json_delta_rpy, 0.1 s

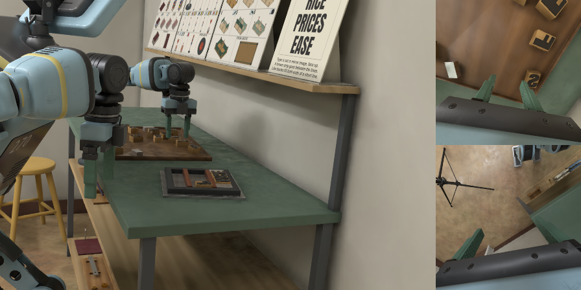R 380 -305 118, 0 0 -100, 0 100 0, 110. L 436 435 71, 0 0 -100, 90 44 0, 52. Base. Camera 625 -1198 410, -3 98 -22, 100 5 8

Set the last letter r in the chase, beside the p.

{"left": {"position": {"x": -8.5, "y": 26.9, "z": 0.0}, "rotation": {"roll": 0.1, "pitch": -0.2, "yaw": 1.0}}}
